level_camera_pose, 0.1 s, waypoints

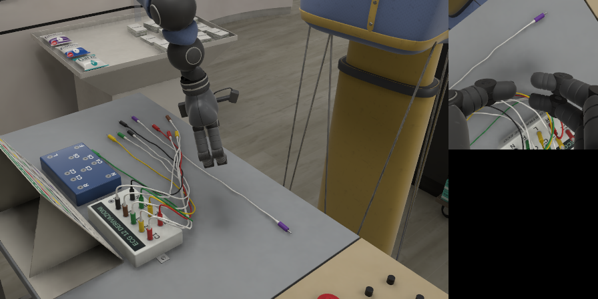R 6 659 997, 27 96 -2, 0 -2 -100, 16, tips 0 -20 159, 15 18 160, -15 18 160. Base. Camera 836, 2 54 84, 100 -3 0
R502665499527596498500498400016t500500500i500500500m500500500 B500500500

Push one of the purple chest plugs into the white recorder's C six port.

R514670497514598510557500418016t500501500i500499500 B500501500
